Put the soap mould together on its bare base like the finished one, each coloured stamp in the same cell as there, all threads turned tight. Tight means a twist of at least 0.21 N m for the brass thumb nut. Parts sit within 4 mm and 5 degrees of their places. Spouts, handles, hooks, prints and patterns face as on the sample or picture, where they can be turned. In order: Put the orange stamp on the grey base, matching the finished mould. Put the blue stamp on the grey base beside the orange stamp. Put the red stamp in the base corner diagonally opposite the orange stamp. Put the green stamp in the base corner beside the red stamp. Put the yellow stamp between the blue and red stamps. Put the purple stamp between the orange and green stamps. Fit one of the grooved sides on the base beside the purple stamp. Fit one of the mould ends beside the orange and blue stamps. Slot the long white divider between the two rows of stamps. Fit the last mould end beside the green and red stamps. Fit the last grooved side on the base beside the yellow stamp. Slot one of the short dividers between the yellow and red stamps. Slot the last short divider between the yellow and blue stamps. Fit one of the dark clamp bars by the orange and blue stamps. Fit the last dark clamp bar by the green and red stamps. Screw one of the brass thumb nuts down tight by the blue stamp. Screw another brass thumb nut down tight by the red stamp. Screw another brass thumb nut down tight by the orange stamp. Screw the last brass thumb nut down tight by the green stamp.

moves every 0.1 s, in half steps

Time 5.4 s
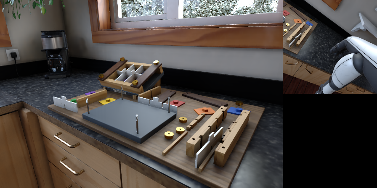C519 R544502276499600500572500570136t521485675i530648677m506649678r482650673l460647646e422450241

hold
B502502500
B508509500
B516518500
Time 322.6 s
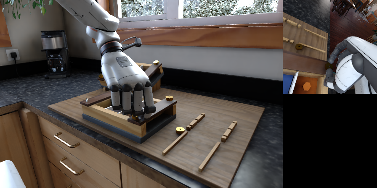C519 R493564375500600500545500411006t522546654i528586656m509561597r486557587l471557578e426451321

R501502502501594502500i501479489m500500496r500501496l500501497
R501502502501594502500m500500496r499501496l500501497
R501504502499598503500
R500504500499596503500t507523488m500501496r499501497l500501497
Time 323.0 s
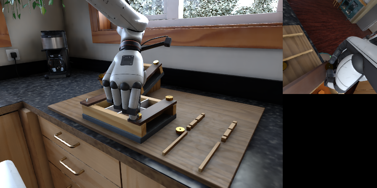C519 R494564376500600499478499403006t520546654i525587656m509561593r486557583l470558575e438456333

R500504500501586502500
R498504501501576502500
R498502501501560502500t510523489i504479489m500502498r500502498l500501499
R498502501501550502500
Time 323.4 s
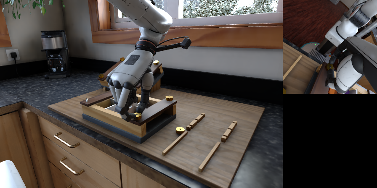C519 R494564376500600499433499425007t518546654i525587656m509563589r486559580l469559573e446460336

R498502501503542501500t512523488r500502499
R498502501503534501500
R498502501501526502500
R498502501501520502500
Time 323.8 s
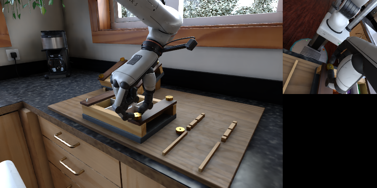C519 R494564376499600499420499441008t517546654i525587656m509564589r486560580l469559572e449460335

R497502502502514499500t514523488r499501499
hold
hold
hold
R502502496t509520490i503483491
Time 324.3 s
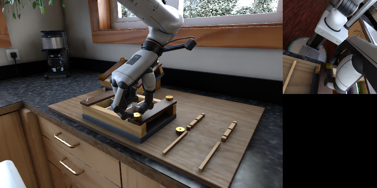C519 R493564377500600500418500443008t521546654i525586656m509564589r485561579l469560572e448460334

Rt504509497i501493497
Rt500499500i500500501
Ri500501500
Rt501497500i500502500
Rt501497500i500503500
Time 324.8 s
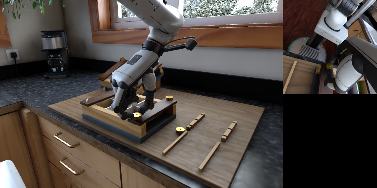C519 R494564376500600500417500444010t520545654i525588656m509564589r485561579l469560572e449460334

Rt500497500
Rt500498500i500502500
Rt500499500
Rt501500500m500499505r500499502l500499502
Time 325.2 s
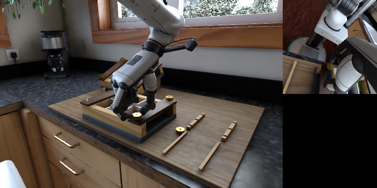C519 R494565376500600500417500445014t521542654i525590656m509564589r485561579l469560572e449460334

Rt502501500m500498510r501497509l500497507
R499490498t503501500m500498512r501499507l500498505
R499478498t502499500i499502500m500499510r501499504l501498507
R502468499500492500500m500500507r500500503l501499505
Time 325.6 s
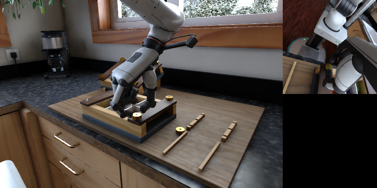C519 R494562376500600500417500444013t523542654i525592656m509561602r486559587l469556580e448460333

R507466500500478500500l501499505
R513478502500460500500t501499501r499500503l501499503
R518494503498444501500r499500503l501500502
R521502503497436499500r500500503
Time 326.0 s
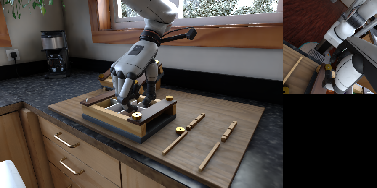C519 R497558377499600500440499420015t524541655i524593657m509562605r486558591l470556584e447460335

R522504505499430498500r500500503
R521504503499430498500r500499502
R521504503499430498500
R521504503499432498500r500499501
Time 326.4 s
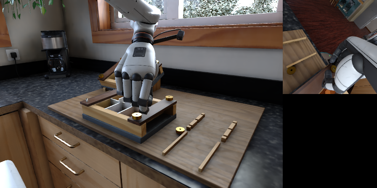C519 R502559378499600500487500401015t524540655i524593657m509562605r486557593l470556584e442459336

R523504502501432497500
R524502504501432497500
R521502503501432497500
R521502503501432497500
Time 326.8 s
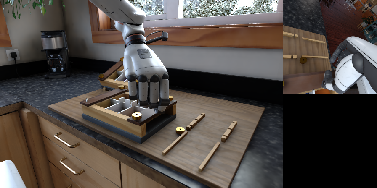C519 R507561379499600500538500407015t524540655i524593657m509562605r486557594l470556584e436455331

R521502503501434497500
R521504503501434497500
R521504503501432497500
R522502501502432499500
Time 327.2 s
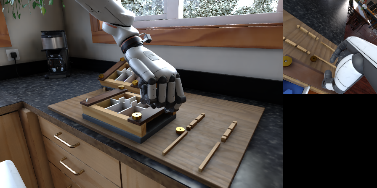C519 R512562380500600499578500438015t524540655i524593657m509562605r486557594l470556584e430452323

R522502501502434499500
R523504502502432499500
R521504503502432499500
R523502502503432498500
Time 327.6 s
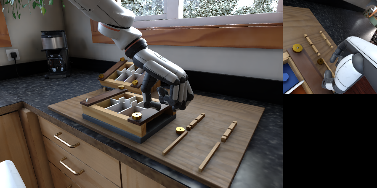C519 R517563381499600499599501484015t524540655i524593657m509562605r486557594l470556584e425450313

R522502501503434498500
R519502500503442498500
R515502502503450498500
R515502502502454499500
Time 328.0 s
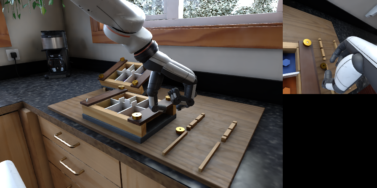C519 R521564382499600499596501527015t524541655i524593657m509562605r486557594l470556584e422449309

R514502500502462499500
R512500500503470501500
R509500499503472501500
R509500499502472499500
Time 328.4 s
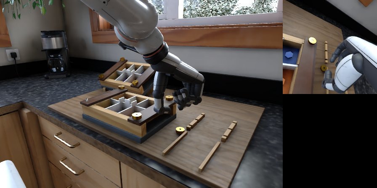C519 R523564382499600499587501549015t524541655i524593657m509562605r486557594l470556584e423450309

R512502500502472499500
R510504501503472501500
R510506501503472501500
R510508501502472499500
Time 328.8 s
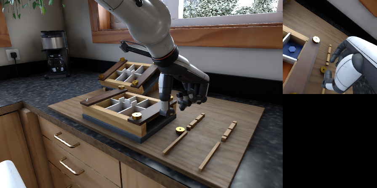C519 R525565383499600500575501567015t524541655i524593657m509562605r486557594l470556584e427450310

R510508501500472500500
R510516501500472500500
R510536501502470499500
R509550499503472501500
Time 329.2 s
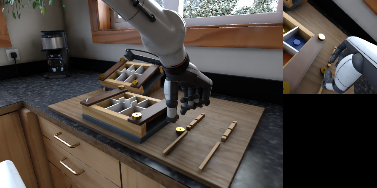C519 R528571383500600500558501581015t524541655i524593657m509562605r486557594l470556584e433451313

R506544499501484502500
R501528497
hold
hold
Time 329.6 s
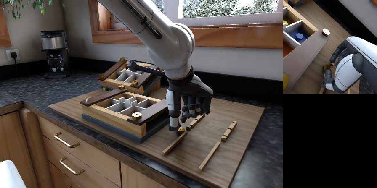C519 R528576383499600500555501584015t524541655i524593657m509562605r486557594l470556584e439452315

hold
hold
R500508500
R500516500500504500500
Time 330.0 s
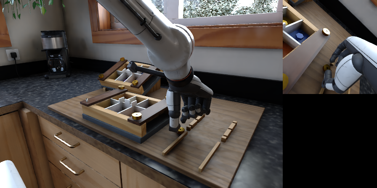C519 R528578383499600500555501583015t524541655i524593657m509562605r486557594l470556584e439453315

R499522498
R499524498
R499522498
R500514500
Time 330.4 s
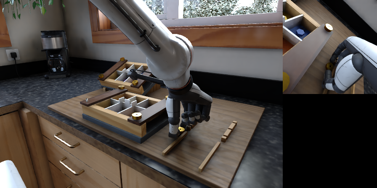C519 R528583383499600500556501583015t524541655i524593657m509562605r486557594l470556584e442453317

hold
R497500499t500503500i500497500
Rt500505500i501495500
Ri501495500
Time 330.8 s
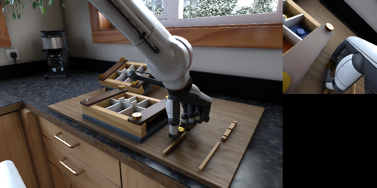C519 R528583383499600500556501583011t524544655i525590657m509562605r486557594l470556584e442454317

Ri501495500
Rt500501498i500497498
Rt501508495i501491495m500500497r500501496l500500497
Rt502515492i503485492m500500495r500500496l501500496
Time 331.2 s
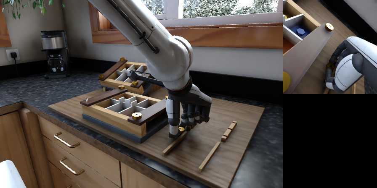C519 R528583383499600500556501583009t524545654i525587656m509562603r486557592l470556583e442454317

Rt502517493i503484492r500500496
Rt502517494i503484493m500500495r500500496l501501496
R499488498m500500496r500500496
R499474498i503484493m500500496r500501496l501501497
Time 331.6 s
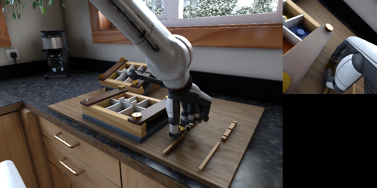C519 R528582383499600500556501583007t524546654i525587656m509562597r486557587l470557578e442453317

R496452500m500500496r500501496l500501497
R492436503m500500496r500501496l500501497
R480430505m500500496r500501496l500501497
R464434510m500501496r499501497l500501497
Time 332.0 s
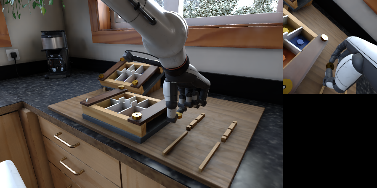C519 R525569384499600500557500582007t524546654i526587656m509562592r486558582l470558575e434451313

R440444521
R416454531500500500500m500502498r499502498l500501498
R399474534
R391486537
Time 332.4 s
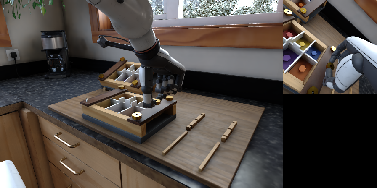C519 R507561391500600500557500582008t524546654i526587656m509564589r486560580l469559572e420449307

R388494539
R388494539501502502500
R388494539
R390492540
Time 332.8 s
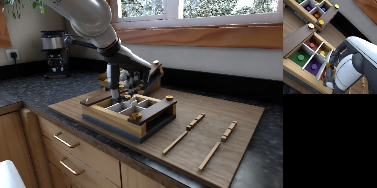C519 R483560400501600500558500582008t524546654i526587656m509564589r485560580l469559572e411450297

R390492540499500503500
R392494539
R390494540
R396494537
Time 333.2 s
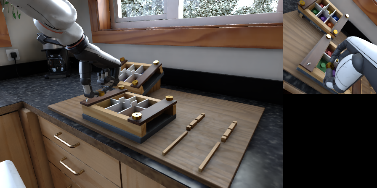C519 R460558409501600499558500582008t524546654i526587656m509564589r485560580l469559572e412451291

R415496529
R437500523500502504500
R462508514t504517493r500501499
R483516506
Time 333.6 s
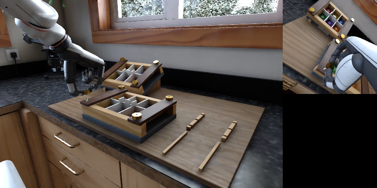C519 R448559413501600499558500581008t525546654i526587656m509564589r486560580l469559572e415450291

hold
R499504498
hold
hold
hold
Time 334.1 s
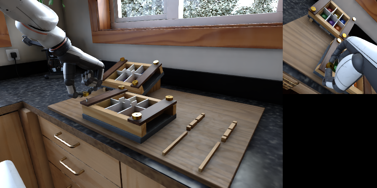C519 R447560413500600499558501581008t525546654i526587656m509564589r486561579l469559572e415450292

hold
R504498500
hold
hold
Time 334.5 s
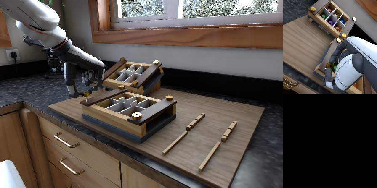C519 R448560413500600499558501581008t525546654i526587656m509564589r486561579l469559572e415450292

hold
R503506498
R503512498
R503514498
R502514499
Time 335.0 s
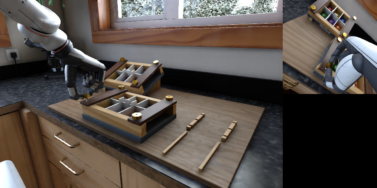C519 R448562413500600499558501581008t525546654i526587656m509564589r486561579l469559572e415450294

R502516499
R499514498
R501508497
hold
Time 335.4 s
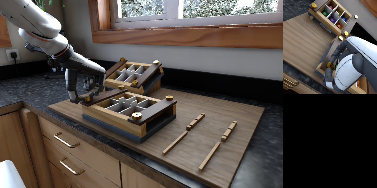C519 R448565413500600499558501581008t526546654i526586656m509564589r486561579l469559572e415450295

R502500499
hold
R502500499500502500500t503519491i503481490
R501500497500518500500t503521490i504480489
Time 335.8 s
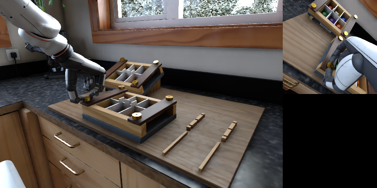C519 R448565413500600500560500580008t526546654i525586656m509564589r486561579l469559572e416450295

R501500497500540500500t503522490
R501500497500562500500i503479489
R499500498500578500500
R499500498500590500500
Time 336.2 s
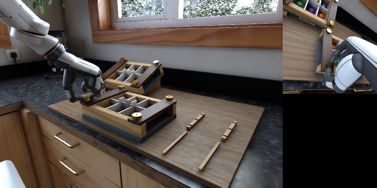C519 R448565413500600500591500542008t526546654i525586655m509564589r486561579l469559572e417449302

R501500497498598501500
R499500498498602501500
R499500498498604501500
R499500498498604501500
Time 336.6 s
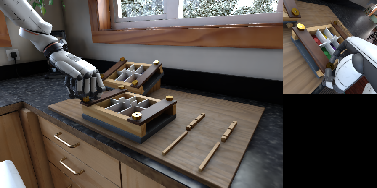C519 R447565413500600501595500467008t526546654i525586656m509564589r486561579l469559572e417451323

R499500498497604502500
R499500498497602502500
R499500498498600504500
R499500498499602503500
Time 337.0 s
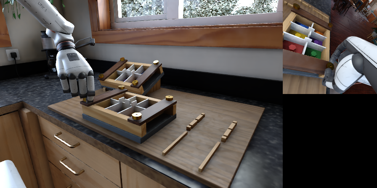C519 R447565413501600500545500411008t526546654i525586656m509564589r486561579l469559572e419458344

R500500500499604503500
R500500500500602504500
R500500500502604503500
R500500500502602503500
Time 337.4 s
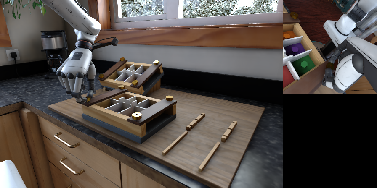C519 R447565414501600499471499404008t526546654i525586655m509564589r486561579l469559572e428464353

R500498500502604503500t503521491i504481490
R500498500502588503500t501510496i502490496
R502500499504560502500t500499500i500499500
R502500499504532502500i499501500
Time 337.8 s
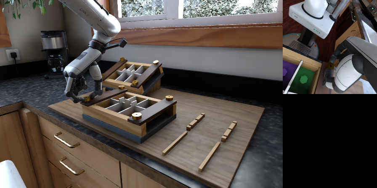C519 R447565414501600498424499435010t525544654i525587656m509564589r486561579l469559572e434464351

R502498499504512502500t500499500i499501500
Rt501499500i500502500
Rt501498500i500502500
Rt500498500
